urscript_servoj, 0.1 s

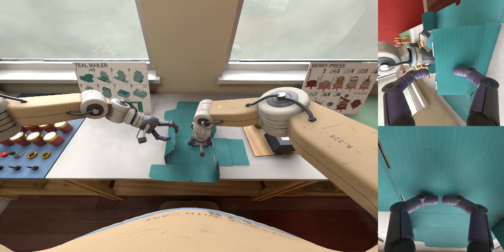R joints 80 -7 -116 63 -61 -10 75, 431 -55 796, 19 -1 -98, 3 100 0, 6, tips 0 -13 124, 0 10 125. L joints 82 38 -104 94 -27 22 59, 405 68 939, -2 -79 -61, 1 61 -79, 46, tips 0 32 132, 0 -31 131. Torso joints 538. Base. Head 0 52. Camera 93 2 1401, 62 0 -79, 0 -100 0
servoj([1.3972, -0.1264, -2.0207, 1.1070, -1.0596, -0.1740, 1.3023]) # right
rq_move(243) # right
set_thumb([0.000, -0.013, 0.124]) # right
set_index([0.000, 0.010, 0.125]) # right
servoj([1.4227, 0.6666, -1.8188, 1.6344, -0.4789, 0.3865, 1.0290]) # left
rq_move(161) # left
set_thumb([0.000, 0.032, 0.132]) # left
set_index([0.000, -0.031, 0.131]) # left
set_torso([0.538])
set_base([0.000, 0.000, 0.0000])
set_head([0.0009, 0.9009])

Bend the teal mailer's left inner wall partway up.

servoj([1.3783, -0.1299, -2.0314, 1.0960, -1.0424, -0.1806, 1.2967]) # right
rq_move(220) # right
set_thumb([0.000, -0.018, 0.130]) # right
set_index([0.000, 0.017, 0.130]) # right
servoj([1.4864, 0.7113, -1.8421, 1.7607, -0.5529, 0.2742, 1.0486]) # left
rq_move(173) # left
set_thumb([0.000, 0.028, 0.131]) # left
set_index([0.000, -0.026, 0.131]) # left
set_head([0.0036, 0.8992])
